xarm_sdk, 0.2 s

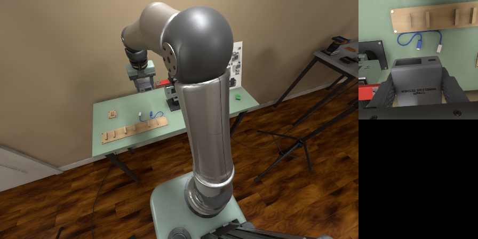R 536 101 239, 9 1 -100, 0 100 1, 58. Base. Camera 1 124 665, 56 -21 -81, -35 -94 0
arm.set_servo_cartesian([535.9, 101.1, 238.9, 179.6, 5.1, 179.9])
arm.set_gripper_position(445)
base.move(0.0, 0.0, 0.0)

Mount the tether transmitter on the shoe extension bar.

arm.set_servo_cartesian([536.6, 54.7, 240.1, 179.7, 5.1, 179.7])
arm.set_gripper_position(367)
base.move(0.1, 0.0, 0.0)
